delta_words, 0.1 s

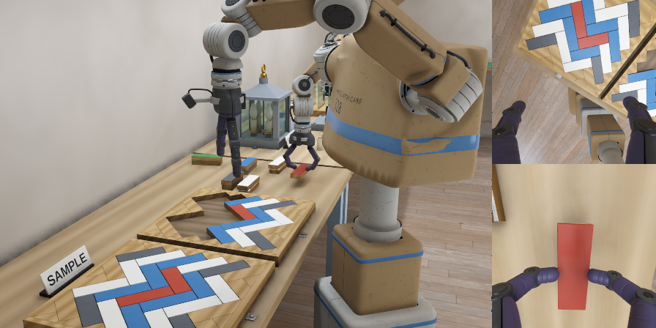R 195 591 1825, 0 100 1, 91 0 -42, 33, tips 0 -26 130, 0 23 131. L -39 308 1028, 0 100 0, -25 0 97, 126, tips 0 75 146, 0 -74 147. Base. Camera 638, 0 30 96, 100 1 0

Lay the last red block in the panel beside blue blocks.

R left 43 up 8 near 32 tipnear 1 cw 4 close 15t500508497i500487495 L right 0 tipaway 0 B500500500
